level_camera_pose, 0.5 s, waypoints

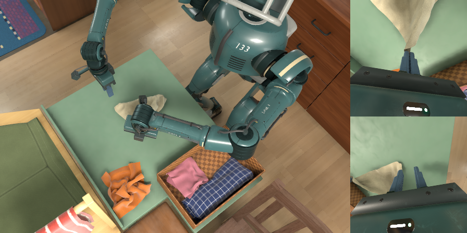R -208 1139 630, 12 98 -16, -59 20 78, 29. L -74 1133 450, -8 99 12, 97 10 -21, 2. Base. Camera 1212, 4 91 42, 100 -4 0
R448785407512598484441520578029 L481783363492599512597510479002 B500500500

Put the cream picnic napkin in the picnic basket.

R452789402507599491440511579029 L481783363492599512597510479000
